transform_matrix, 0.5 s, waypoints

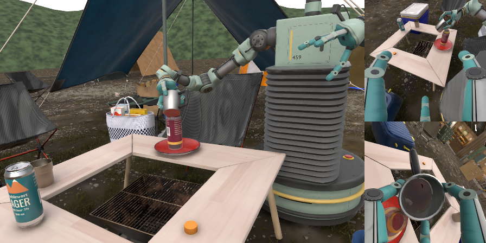R 486 -480 615, 73 55 -40, 66 -73 20, 69, tips 0 -54 146, 32 18 146, -32 18 146. L 405 53 770, 36 -75 -55, -69 -61 38, 142, tips 0 82 147, 71 -41 147, -71 -41 147. Camera 1338 114 796, -82 -51 -26, -52 85 -6
right matrix: 0.179 0.656 0.733 0.486 0.404 -0.728 0.554 -0.480 0.897 0.197 -0.395 0.615; gripper: 0.069; thumb: 0.000 -0.054 0.146; index: 0.032 0.018 0.146; middle: -0.032 0.018 0.146
left matrix: 0.622 -0.694 0.362 0.405 -0.244 -0.611 -0.753 0.053 0.744 0.380 -0.550 0.770; gripper: 0.142; thumb: 0.000 0.082 0.147; index: 0.071 -0.041 0.147; middle: -0.071 -0.041 0.147

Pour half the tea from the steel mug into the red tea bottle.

right matrix: 0.034 0.622 0.782 0.483 0.316 -0.749 0.582 -0.481 0.948 0.227 -0.222 0.616; gripper: 0.054; thumb: 0.000 -0.032 0.144; index: 0.017 0.002 0.140; middle: -0.015 0.002 0.139
left matrix: 0.621 -0.695 0.363 0.405 -0.243 -0.611 -0.753 0.053 0.745 0.380 -0.548 0.770
